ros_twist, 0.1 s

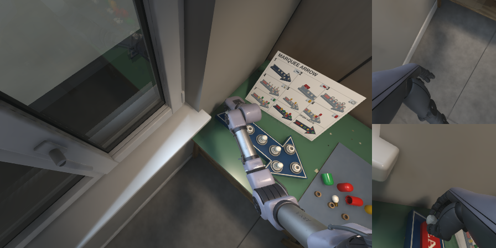R 532 -330 904, 1 -5 -100, 100 0 1, 18, tips 13 29 124, 22 62 125, 5 62 125, -12 43 56, -28 40 51. L -168 256 660, -79 -9 -61, -61 -3 79, 96, tips 15 12 123, 26 -105 124, 5 -106 125, -16 -106 122, -40 -102 103. Base. Camera 214 -15 1733, 35 -10 -93, -27 -96 0

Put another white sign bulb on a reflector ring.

right_twist: {linear: {x: 0.000, y: 0.000, z: 0.000}, angular: {x: 0.00, y: 0.00, z: 0.00}}
right_gripper: {position: 0.003}
right_thumb: {thumb_x: 0.000, thumb_y: 0.000, thumb_z: 0.000}
right_index: {index_x: 0.000, index_y: 0.000, index_z: 0.000}
right_middle: {middle_x: 0.000, middle_y: 0.000, middle_z: 0.000}
right_ring: {ring_x: 0.000, ring_y: 0.000, ring_z: 0.000}
right_little: {little_x: 0.000, little_y: 0.000, little_z: 0.000}
left_twist: {linear: {x: 0.000, y: 0.000, z: 0.000}, angular: {x: 0.00, y: 0.00, z: 0.00}}
left_gripper: {position: 0.096}
left_thumb: {thumb_x: 0.000, thumb_y: 0.000, thumb_z: 0.000}
left_index: {index_x: 0.000, index_y: 0.000, index_z: 0.000}
left_middle: {middle_x: 0.000, middle_y: 0.000, middle_z: 0.000}
left_ring: {ring_x: 0.000, ring_y: 0.000, ring_z: 0.000}
left_little: {little_x: 0.000, little_y: 0.000, little_z: 0.000}
cmd_vel: {linear: {x: -0.004, y: -0.049}, angular: {z: 0.00}}
